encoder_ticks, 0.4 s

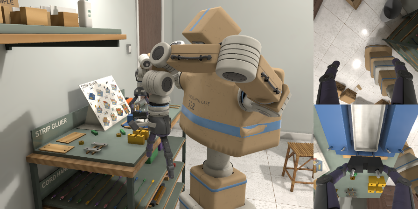R joints 52 129 -70 113 -60 30 -53, 133 -579 917, 17 19 -97, -74 67 0, 77, tips 0 -48 146, 0 46 147. L joints 125 27 -106 101 -84 28 -108, 391 219 994, 0 0 -100, 0 -100 0, 126, tips 0 75 146, 0 -74 147. Torso joints 445. Base. Camera 712 891 1354, -41 -88 -24, -90 43 -1
2644,3521,1254,3329,1365,2384,1442,77,0,-48,146,0,46,147,3467,2350,837,3194,1097,2370,814,126,0,75,146,0,-74,147,445,0,0,2048

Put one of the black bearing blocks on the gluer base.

2670,3479,1149,3325,1431,2317,1437,63,0,-26,143,0,15,141,3467,2351,837,3194,1097,2369,814,126,0,75,146,0,-74,147,445,0,0,2048
